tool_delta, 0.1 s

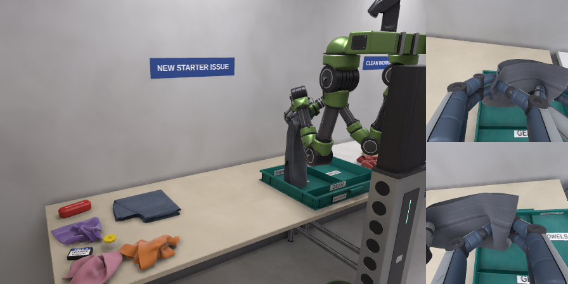R 537 399 1841, -41 75 51, 82 6 57, 1, tips 0 -8 141, 12 9 144, -12 11 144. L 449 372 1786, -28 75 60, 88 -5 48, 0, tips 0 6 140, 12 -10 144, -12 -10 144. Base. Camera 815, 0 28 96, 100 0 0

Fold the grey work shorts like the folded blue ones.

R553499495500514499499t500523486i500480490m500479490 L553500495500514501500t500479488i500520491m500520490 B500500500
